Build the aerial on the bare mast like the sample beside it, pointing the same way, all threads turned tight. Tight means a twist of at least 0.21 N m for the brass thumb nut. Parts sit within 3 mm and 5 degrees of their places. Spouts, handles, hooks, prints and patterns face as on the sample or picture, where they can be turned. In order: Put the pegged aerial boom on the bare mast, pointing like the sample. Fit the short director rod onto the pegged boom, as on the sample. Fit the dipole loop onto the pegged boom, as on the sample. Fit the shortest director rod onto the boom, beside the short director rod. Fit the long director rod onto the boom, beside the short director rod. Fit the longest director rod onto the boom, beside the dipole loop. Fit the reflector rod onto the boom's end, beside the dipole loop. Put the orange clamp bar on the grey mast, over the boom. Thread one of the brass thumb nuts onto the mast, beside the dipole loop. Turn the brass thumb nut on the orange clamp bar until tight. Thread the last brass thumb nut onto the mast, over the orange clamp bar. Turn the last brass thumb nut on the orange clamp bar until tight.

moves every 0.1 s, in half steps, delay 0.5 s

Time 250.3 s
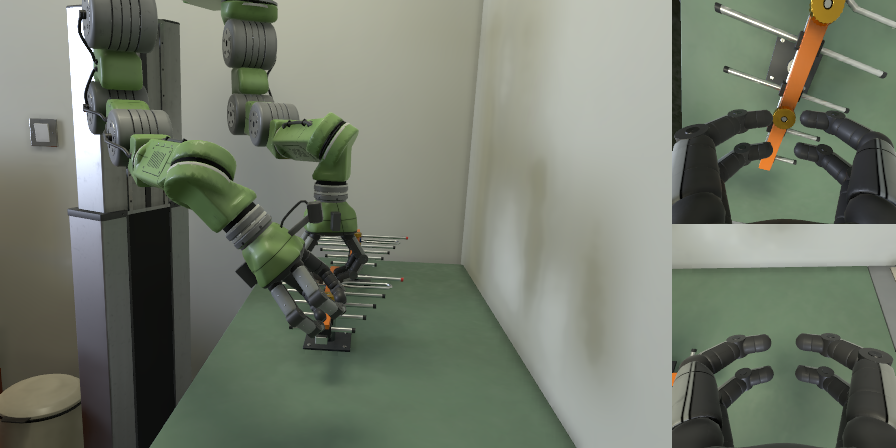C512 R502567418570572498496500400022t519481631i518519631m482519631r482481631e416514484 L499575483500600500596500527024t519522630i518482630m482481630r482519630e465509554

L497500504500472500500
L499500504500476500500
L499500504498480500500
L500498502498484500500
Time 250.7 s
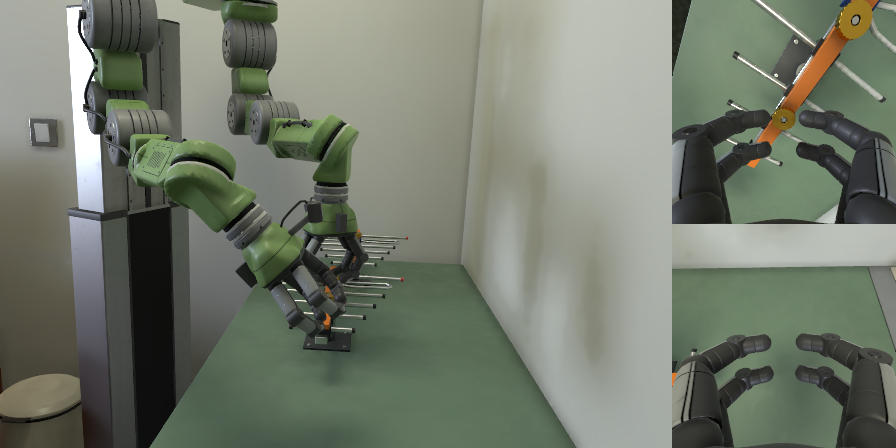C512 R502567418570572498496500400022t519481631i518519631m482519631r482481631e416514484 L499576483500600500587500549026t519521631i518479630m482480630r482521630e466507553

L500500502500490500500
L500500502500494500500
hold
hold
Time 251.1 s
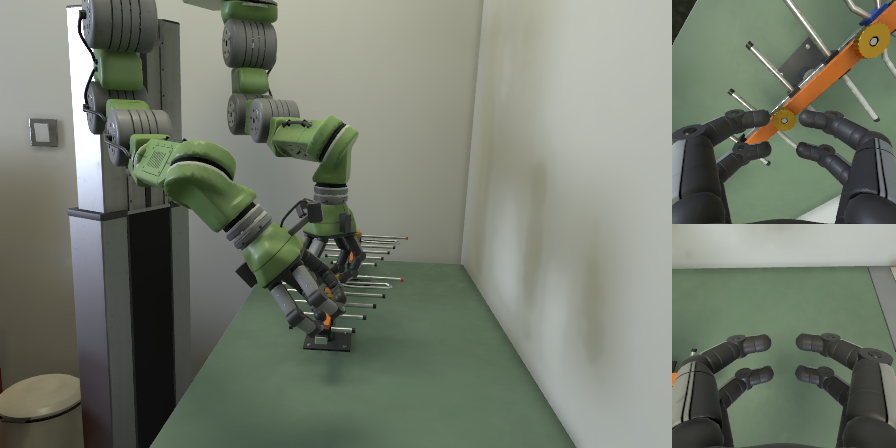C512 R502567418570572498496500400022t519481631i518519631m482519631r482481631e416514484 L499576483500600500575500566026t519521631i518479630m482480630r482521630e466507553

L497502504
L497508504
L497518504
L499526504
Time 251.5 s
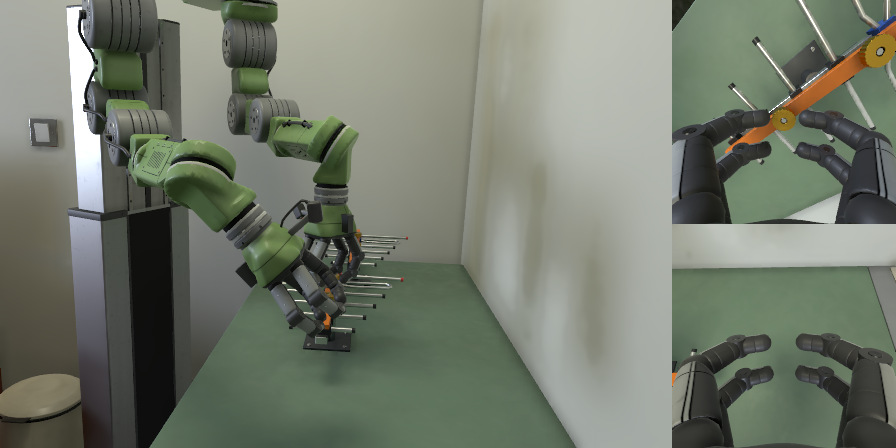C512 R502567418570572498496500400022t519481631i518519631m482519631r482481631e416514484 L499576483500600500569500573026t519521631i518479630m482480630r482521630e466506553

L499528504
L500522502t500496499i500503500m500502500r500497500
L498516502t500494499i500505500m500505500r500495500
L499510504t500495500i500505500
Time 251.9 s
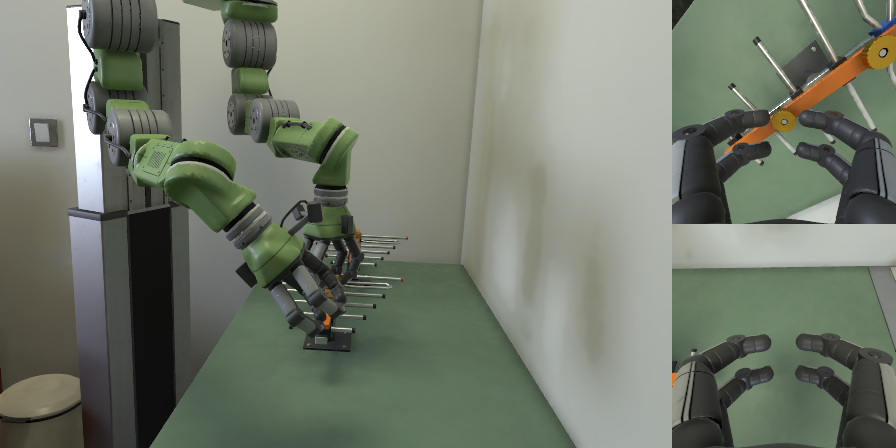C512 R502567418570572498496500400022t519481631i518519631m482519631r482481631e416514484 L499577483500600500568500573026t519521631i518479630m482480630r482521630e466507553

L499504504t500497500i500505500m500505500r500495500
Lt500498500i500505500m500505500r500495500
Lt500498500i500505500m500505500r500495500
Lt500497500i500505500m500501500r500495500
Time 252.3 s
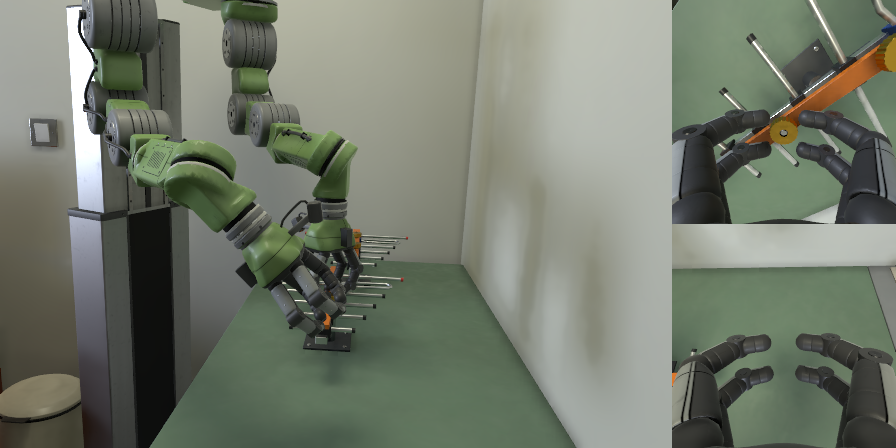C512 R502567418570572498496500400022t519481631i518519631m482519631r482481631e416514484 L499583483500600500569500573025t519520631i518479630m482480630r482521630e466509553

Lt500497500i500505500m500499500r500501500
Lt500496500i500505500r500501500
Lt500496500i500500499
Lt500496500i500499500
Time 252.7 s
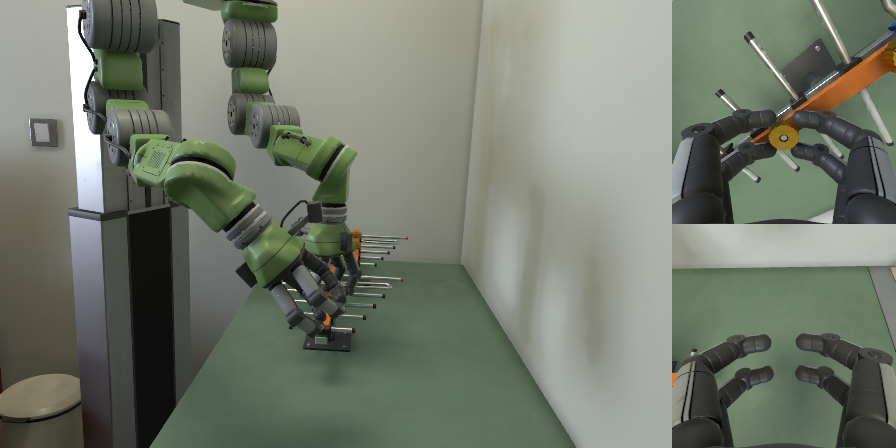C512 R502567418570572498496500400022t519481631i518519631m482519631r482481631e416514484 L499585483500600500569500573012t519514630i518486631m482486631r482514631e466510553

L499500504500504502500t500496500
L500500502500526502500t500496500
L500498502500548500500t500500499i500503499m500503499r500497499
L498498502500558500500t500499498i500507497m500507497r500493497
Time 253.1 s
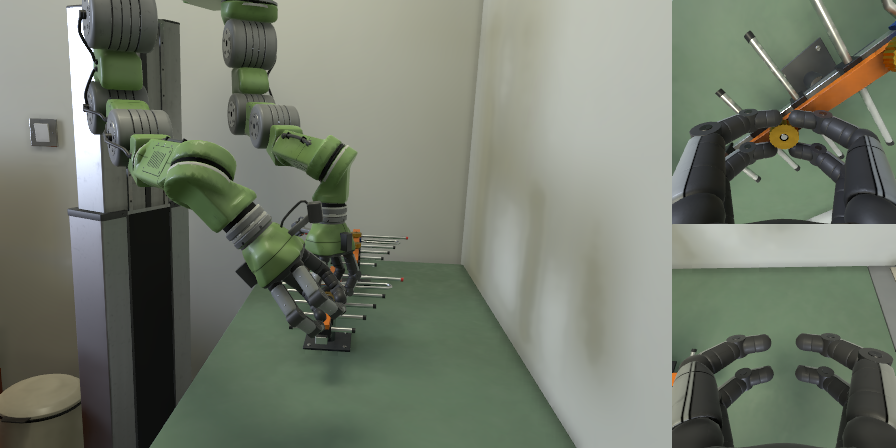C512 R502567418570572498496500400022t519481631i518519631m482519631r482481631e416514484 L499585483500600500569500573003t519510631i518491631m482486631r482513631e466510553

L498498502500560500500t500497497i500510495m500510495r500490495
L500498502498562500500t500498498i500506496m500506497r500492496
L500498502498562500500
L499496504500560500500i500507496m500504497r500493496
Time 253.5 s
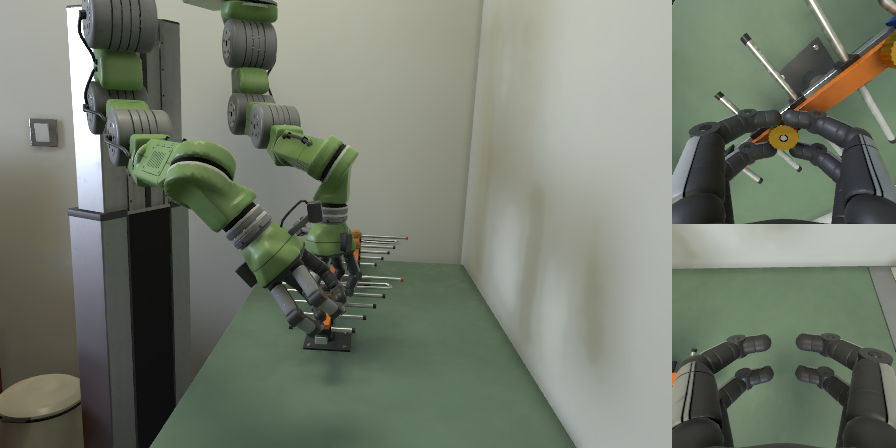C512 R502567418570572498496500400022t519481631i518519631m482519631r482481631e416514484 L499585484499600500574500567001t519506631i518489631m482486631r482514631e466510552

L497496504500560500500t499498498i500508495m500504496r500492495
L497496504498562500500t499496498i500510495m500506496r500490495
L499496504498562500500
L500494502498562500500r500490496
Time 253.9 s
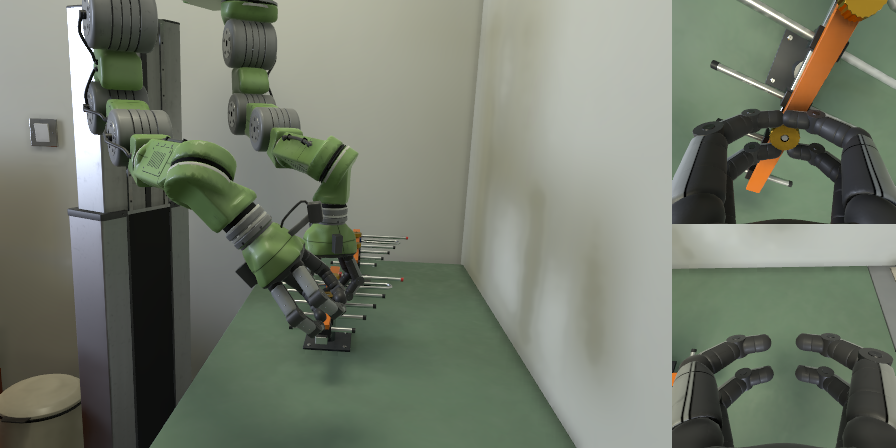C512 R502567418570572498496500400022t519481631i518519631m482519631r482481631e416514484 L499585483499600500596501529000t519505629i518492630m482491629r482511630e466512553

L500494502498562500500
L500496502498562500500
L500496502500560500500
L500496502500548500500
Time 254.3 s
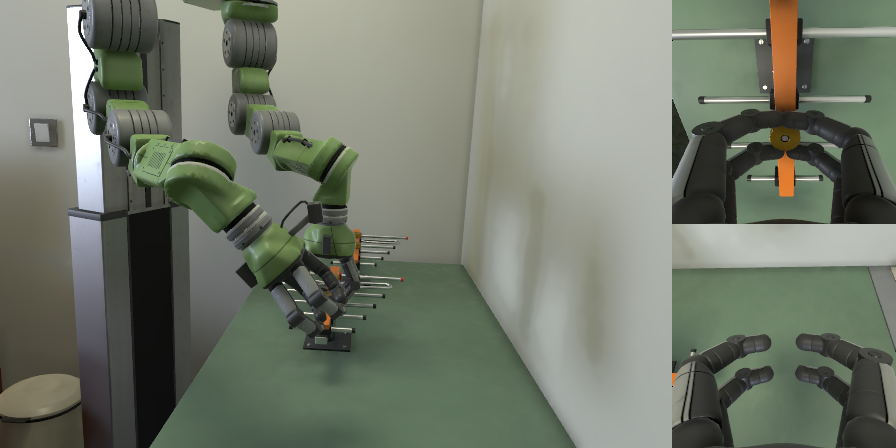C512 R502567418570572498496500400022t519481631i518519631m482519631r482481631e416514484 L499585483499600500598501479000t519503628i518493629m482493629r482510629e466514553

L500496502500532500500
L498494502500524500500
L498494502500524500500t500497498i500513495m500504496r500487494
L500494500498524500500
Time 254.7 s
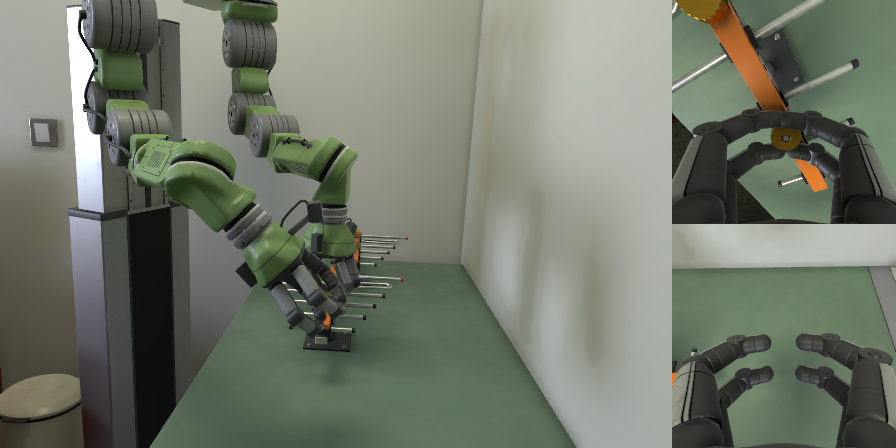C512 R502567418570572498496500400022t519481631i518519631m482519631r482481631e416514484 L499585484500600500582500443000t519502629i518493629m482495629r482511630e466515553

L500496502498526500500
L497496504500538500500
L497496504500550502500t499496497i500514494m500505496r500489495
L497496504500538502500
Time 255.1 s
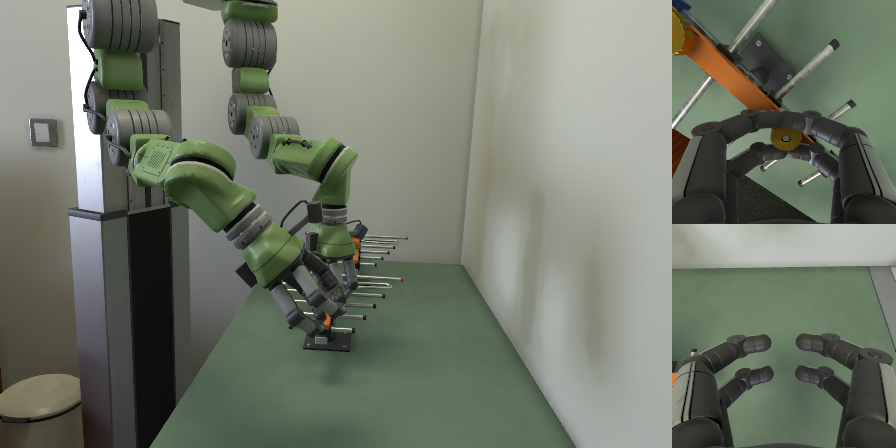C512 R502567418570572498496500400022t519481631i518519631m482519631r482481631e416514484 L499585484500600501563501423000t519502628i518491629m482497628r482510630e466516553

Lt499495496i500515493
hold
hold
Lt499498496i500513493m500502496r500490495
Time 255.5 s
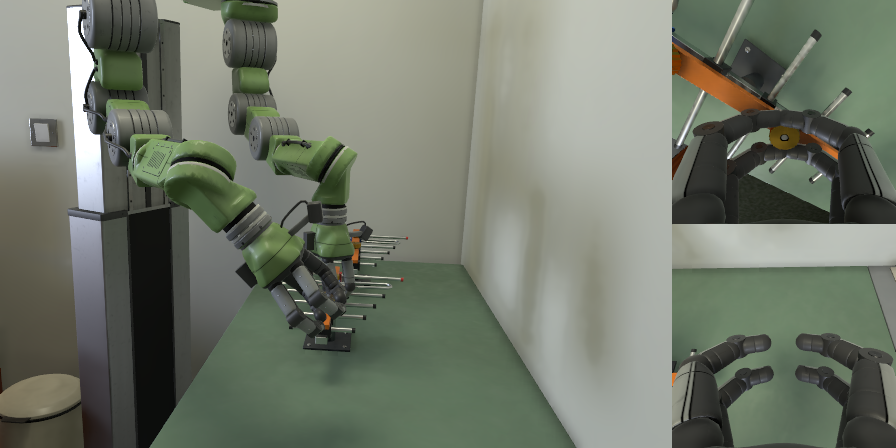C512 R502567418570572498496500400022t519481631i518519631m482519631r482481631e416514484 L499585483500600500548500412000t519501630i518492630m482498629r482508630e466516553

Lt499507500i500504497m500494499r500498498
Lt499515500i500493499m500485500r500507500
Lt499519502i500489500m500482501r500510501
L500494502498504500500t499521504i500489501m500479502r500510501
Lt500519504m500479503
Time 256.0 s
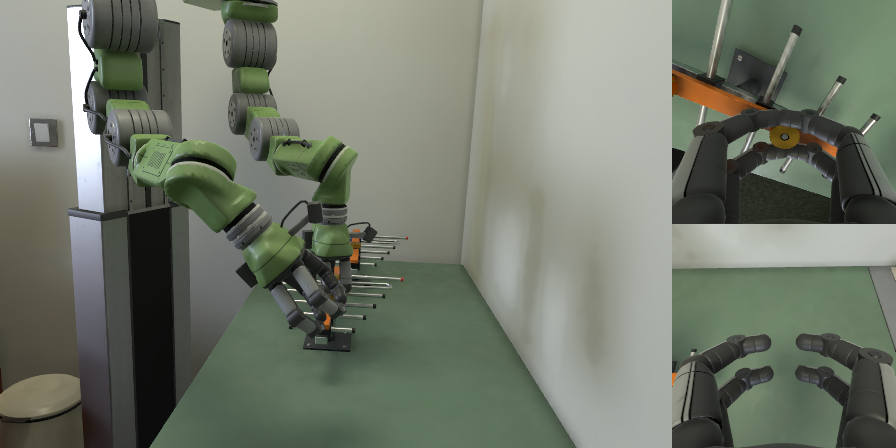C512 R502567418570572498496500400022t519481631i518519631m482519631r482481631e416514484 L499585483500600501534501406000t519500631i518492631m482499630r482509630e466516553

Lt500505499i500498500m500491501r500502500
Lt500498499m500500501
L500500502t500496499r500499500
Lt500497500m500503500
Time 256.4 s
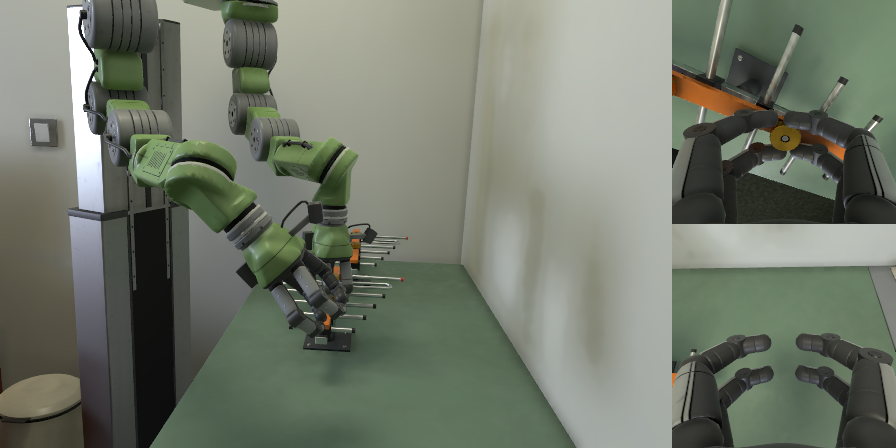C512 R502567418570572498496500400022t519481631i518519631m482519631r482481631e416514484 L499585483500600500534500406012t519513630i518484630m482490629r482516630e466517553

hold
hold
L497486504m500501500
L497472506
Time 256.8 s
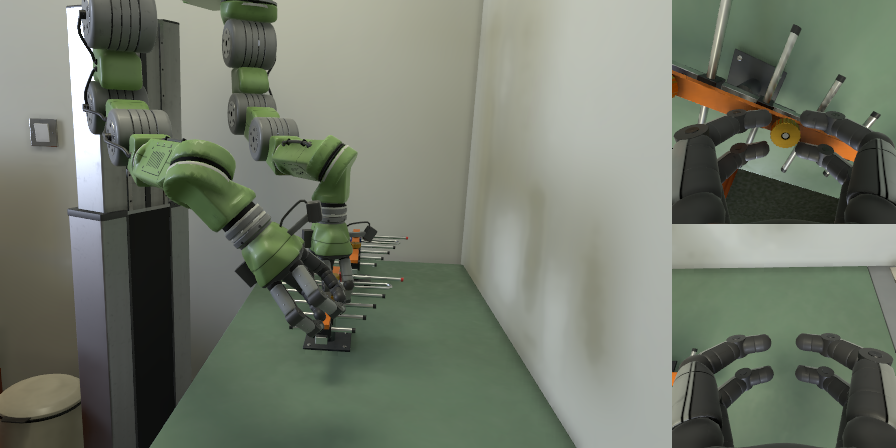C512 R502567418570572498496500400022t519481631i518519631m482519631r482481631e416514484 L499585484500600500533500406025t519521631i518480631m482478631r482520631e466517553

L496456511
L490444523t500503500i500497500m500497500r500503500
L480436545t500509500i500492500m500491500r500509500
L468436568t500513501i500487502m500486502r500514502
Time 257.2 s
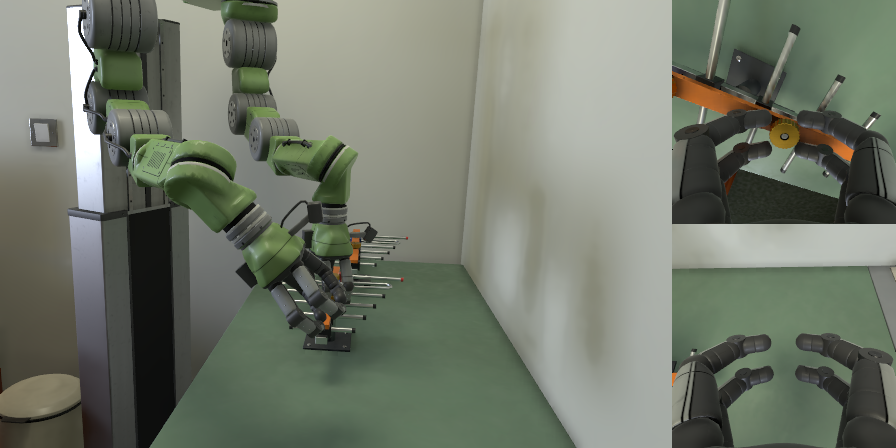C512 R502567418570572498496500400022t519481631i518519631m482519631r482481631e416514484 L499585483500600500533500406023t519519631i518481631m482480631r482519630e466517553

L465442575t500514506i500484508m500484508r500516508
L468452572t500509506m500489507
L477470553
L484486532
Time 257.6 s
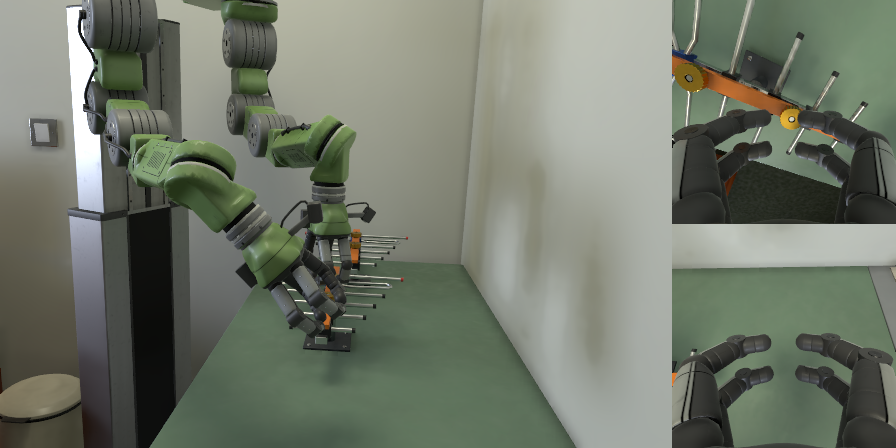C512 R502567418570572498496500400022t519481631i518519631m482519631r482481631e416514484 L498574486500600499533499406026t519521631i518479631m482479631r482521631e464515556

L493496517
hold
hold
Lt500502501
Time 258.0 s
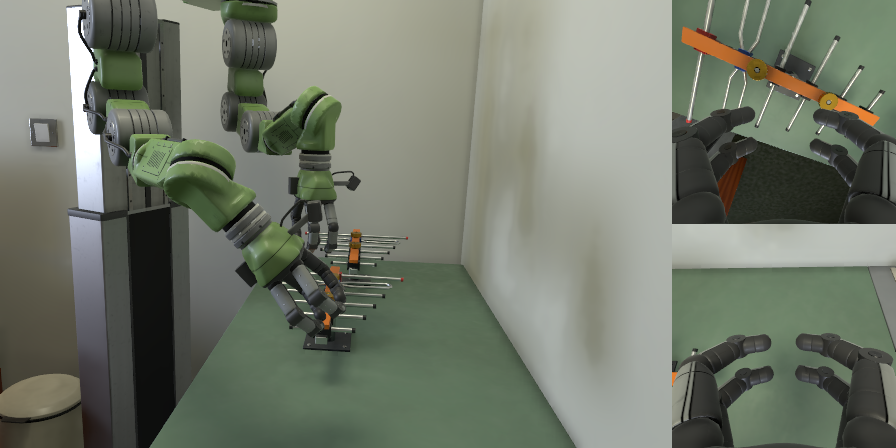C512 R502567418570571498496500400022t519481631i518519631m482519631r482481631e416514484 L491563501501600499533499406058t519536637i518462638m482462638r482538638e458513569

hold
Lt500501501
hold
L498500502
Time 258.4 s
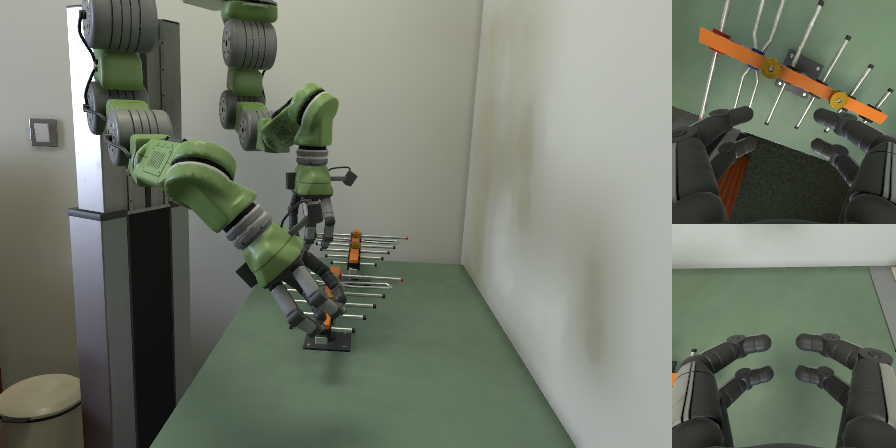C512 R502567418570572498496500400022t519481631i518519631m482519631r482481631e416514484 L490562504500600500533500406059t519536637i518462639m482462638r482538638e456513573

hold
hold
hold
hold
hold
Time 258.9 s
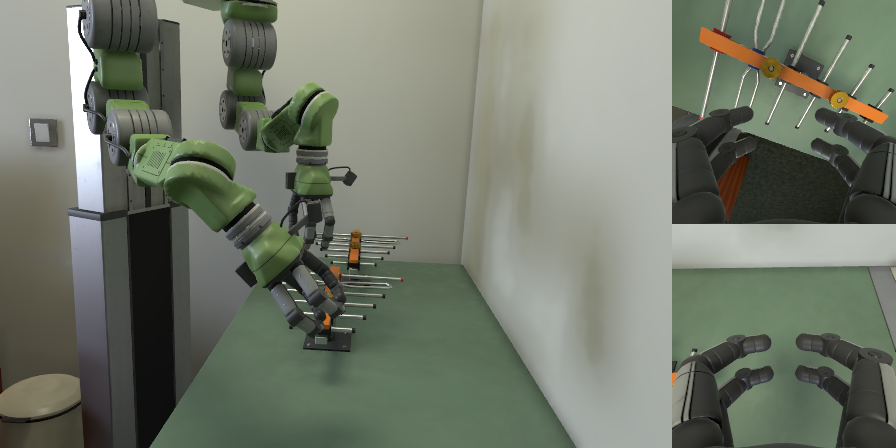C512 R502567418570572498496500400022t519481631i518519631m482519631r482481631e416514484 L489562504500600500533500406061t519538639i518462639m482462638r482538638e457513573

hold
hold
hold
hold
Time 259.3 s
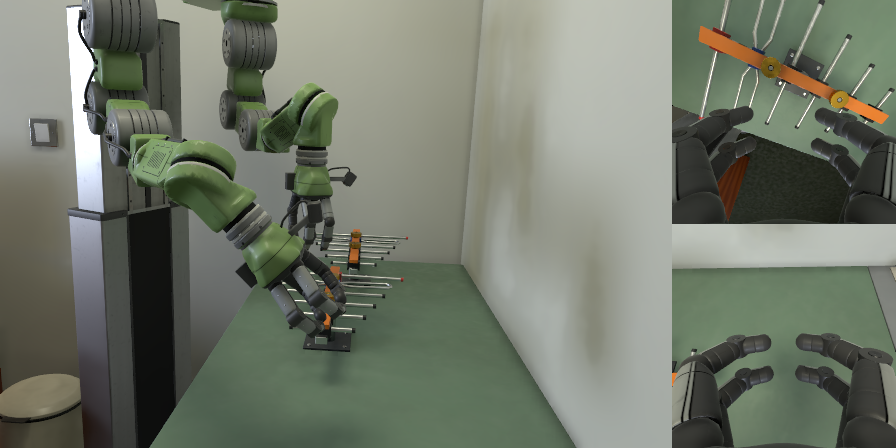C512 R502567418570572498496500400022t519481631i518519631m482519631r482481631e416514484 L489562504500600500533500406061t519538639i518462639m482462638r482538638e456513573

hold
hold
hold
hold
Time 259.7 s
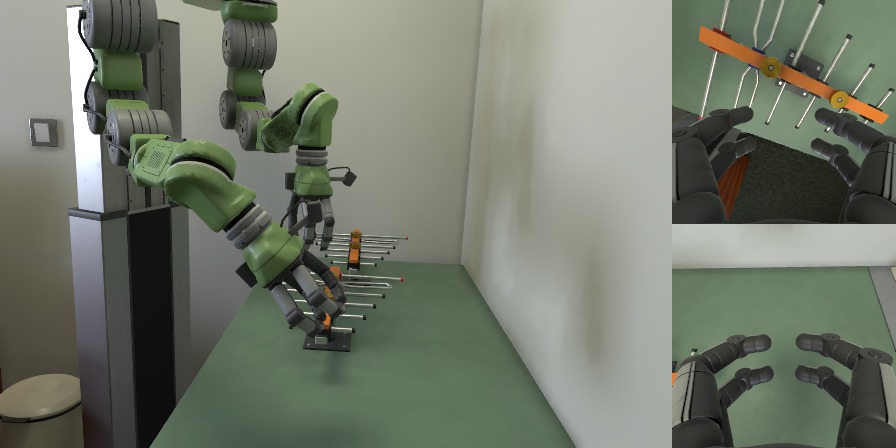C512 R502567418570572498496500400022t519481631i518519631m482519631r482481631e416514484 L489562504500600500533500406061t519538639i518462639m482462638r482538638e456513573

done
